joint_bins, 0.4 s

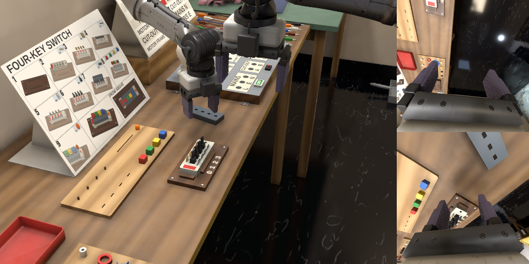R joints -5 51 -55 126 22 -79 16, 192 -237 890, 0 0 -100, -72 69 -1, 60. L joints 70 11 -80 94 71 -97 80, 477 -39 1141, 0 0 -100, 0 100 0, 94. Torso joints 552. Base. Camera 1263 150 1528, -80 -29 -53, -35 94 0

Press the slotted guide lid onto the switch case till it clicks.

115 147 107 140 107 145 97 163 128 128 128 128 128 128 128 255 128 128 128 128
